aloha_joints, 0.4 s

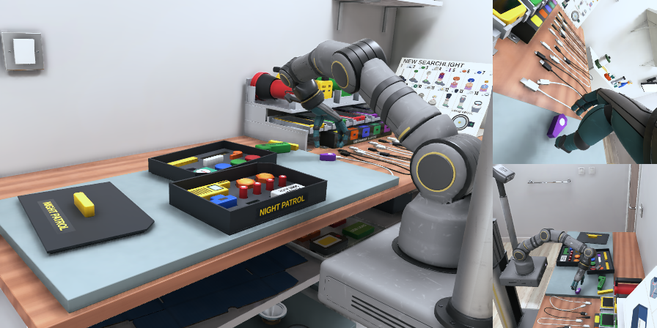R joints 2 49 -29 59 -14 88 95, 485 -241 69, -13 8 -99, -52 -85 0, 51, tips 13 7 105, 18 71 106, 3 72 105. Torso joints 480. Base. Camera -226 747 360, 69 -66 -29, -68 -73 4
[0.042, 0.862, -0.514, 1.034, -0.238, 1.543, 1.665, 0.64, 0.013, 0.007, 0.105, 0.018, 0.071, 0.106, 0.003, 0.072, 0.105, 0.480, 0.000, 0.000, 0.000]

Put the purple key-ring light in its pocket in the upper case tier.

[0.039, 0.893, -0.508, 1.075, -0.228, 1.484, 1.701, 0.56, 0.013, 0.011, 0.105, 0.018, 0.067, 0.106, 0.003, 0.067, 0.105, 0.480, 0.000, 0.000, 0.000]
